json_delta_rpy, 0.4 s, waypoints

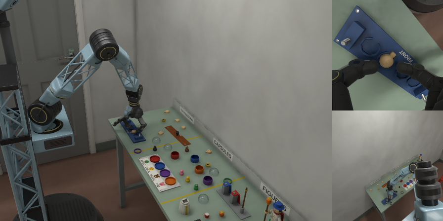R 563 52 34, -3 3 -100, -66 75 4, 32, tips 0 -29 158, 30 124 157, 0 27 160, -30 122 160. Base. Camera 14 -1658 1138, 36 80 -47, 92 -40 2

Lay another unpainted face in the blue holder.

{"arm": {"position": {"x": 48.0, "y": 5.1, "z": 29.4}, "rotation": {"roll": 7.3, "pitch": -13.4, "yaw": -4.1}, "grip": 0.30, "thumb": {"thumb_x": 0.0, "thumb_y": -7.0, "thumb_z": 0.0}, "index": {"index_x": 0.0, "index_y": 0.1, "index_z": 0.0}, "middle": {"middle_x": 0.0, "middle_y": 6.9, "middle_z": 0.0}, "ring": {"ring_x": 0.0, "ring_y": 2.6, "ring_z": -2.4}}, "base": {"forward": -0.1, "left": 0.0, "turn_left": 0.0}}
